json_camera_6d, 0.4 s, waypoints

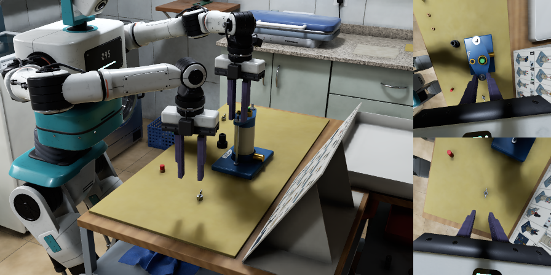R -39 89 1213, 0 91 42, 97 11 -22, 38. L 88 -60 1381, -1 91 42, 88 20 -42, 26. Base. Camera 713, 1 -91 -42
{"right": {"position": [-0.039, 0.089, 1.213], "rotation": [0.248, -0.409, 0.878, 0.969, 0.109, -0.223], "gripper": 0.038}, "left": {"position": [0.088, -0.060, 1.381], "rotation": [0.467, -0.369, 0.804, 0.884, 0.201, -0.421], "gripper": 0.026}, "base": [0.000, 0.000, 0.000]}

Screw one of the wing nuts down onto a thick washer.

{"right": {"position": [-0.034, 0.089, 1.228], "rotation": [0.248, -0.409, 0.878, 0.969, 0.109, -0.223], "gripper": 0.038}, "left": {"position": [0.088, -0.076, 1.374], "rotation": [0.466, -0.369, 0.804, 0.885, 0.201, -0.420], "gripper": 0.026}, "base": [0.000, 0.000, 0.000]}
